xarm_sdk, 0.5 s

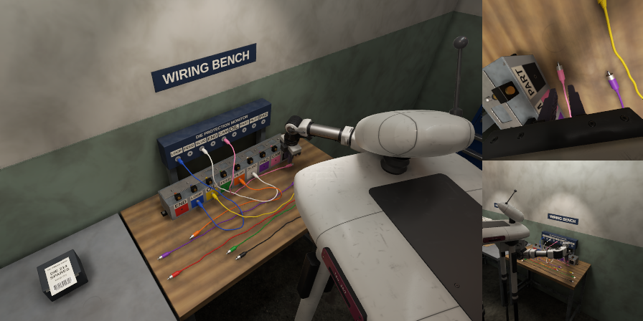R 802 -60 933, 18 -4 -98, -97 -18 -16, 21. Base. Camera -212 439 1872, 73 -19 -65, -26 -97 -1
arm.set_servo_cartesian([802.1, -60.0, 933.0, -170.5, -4.3, -80.1])
arm.set_gripper_position(166)
base.move(0.0, 0.0, 0.0)

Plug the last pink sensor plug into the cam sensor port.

arm.set_servo_cartesian([805.2, -59.8, 922.6, -170.3, -4.4, -80.1])
base.move(0.1, 0.0, 0.0)
